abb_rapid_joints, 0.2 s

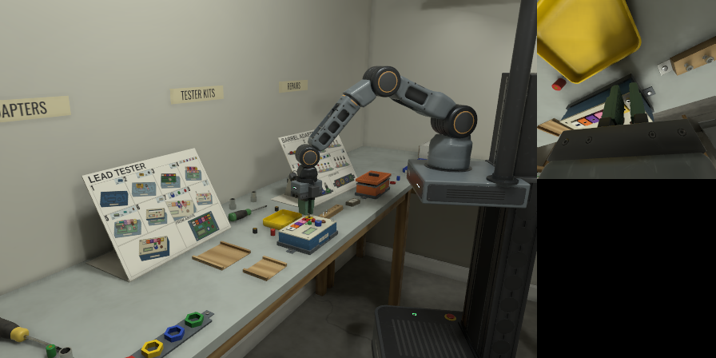R joints -21 58 82 3 39 -115, 554 194 63, 0 4 -100, -73 -69 -3, 13. Torso joints 584. Base. Camera 479 1469 540, 15 -95 -28, -99 -16 -1
MoveAbsJ [-20.7,57.8,82.2,3.1,39.3,-115.0], vmax, fine, tool0;
g_MoveTo 13.0;
Set_torso [584.3];
Set_base [0.0,0.0,0.0];

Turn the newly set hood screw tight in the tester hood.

MoveAbsJ [-20.8,58.0,82.1,3.1,39.1,-114.4], vmax, fine, tool0;
g_MoveTo 0.0;
Set_base [0.1,0.0,0.0];
